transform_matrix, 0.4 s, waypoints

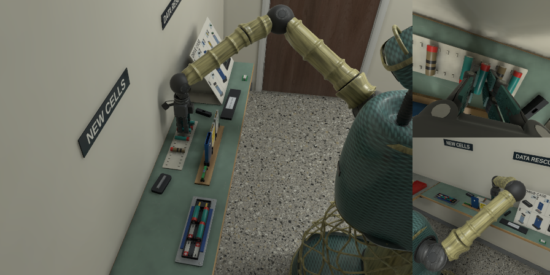R 838 -209 897, 0 0 -100, -3 -100 0, 17. Base. Camera 512 1038 1981, 13 -73 -67, -99 -16 -2
matrix: 1.000 -0.030 -0.002 0.838 -0.030 -1.000 0.005 -0.209 -0.003 -0.005 -1.000 0.897; gripper: 0.017
base: 0.000 0.000 0.000

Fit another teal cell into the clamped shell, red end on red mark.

matrix: 0.985 0.173 0.010 0.822 0.173 -0.985 0.015 -0.144 0.012 -0.013 -1.000 0.935; gripper: 0.009
